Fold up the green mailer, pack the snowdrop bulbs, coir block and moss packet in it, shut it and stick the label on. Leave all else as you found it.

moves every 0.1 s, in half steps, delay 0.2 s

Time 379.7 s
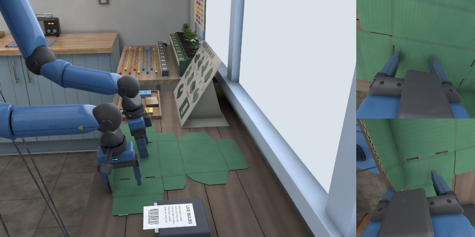C524 R461643453507598519599491510080e376576432 L470646507518598501508500400080e385572530

R545496532500498508500
R540498545499498506500
R525500554499498506500
R510502556500500508500
R495504552500500508500
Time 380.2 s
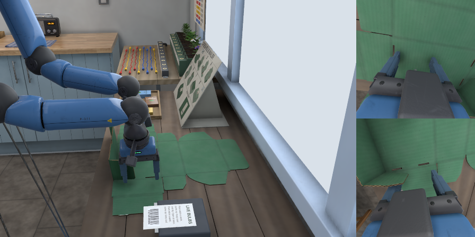C524 R472642461501598518599497511080e393572435 L470646507518598501508500400080e385572530

R484504547
R476506539500500502500
R472506530
R474506520
R479506511
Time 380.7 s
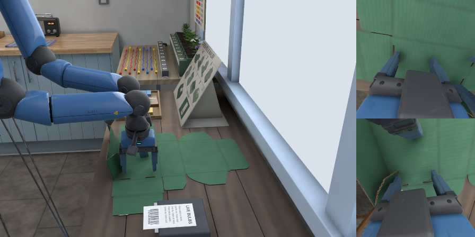C524 R468643473496599517599502512080e396571439 L470646507518598501508500400080e385572530

R490504506
R502500500
R524486486
R543472470
R540456458500500498500
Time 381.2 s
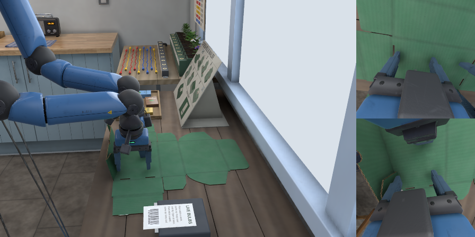C524 R464643475496598517599502512080e392572439 L470646507518598501508500400080e385572530

R526440453501500496500
R509430457
R503430466500506498500
R513458481497532503500
R531490491494560509500
